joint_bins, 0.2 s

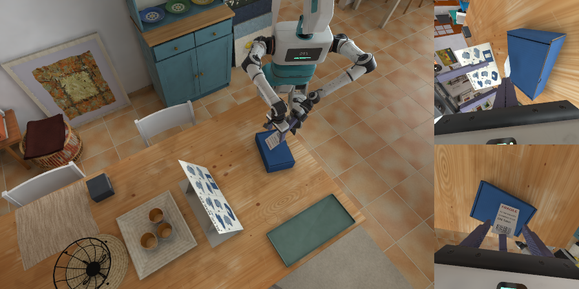R joints 114 21 -125 54 -49 84 83, 588 -197 199, -7 13 -99, -87 -50 -1, 90. L joints 112 6 -128 97 20 -23 5, 565 -144 174, 56 -64 -52, -18 52 -84, 0. Torso joints 305. Base. Camera 1361 -536 1429, -50 0 -86, 3 100 -1

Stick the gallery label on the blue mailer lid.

124 144 133 124 118 129 157 179 124 127 126 112 113 154 131 0 129 128 128 128
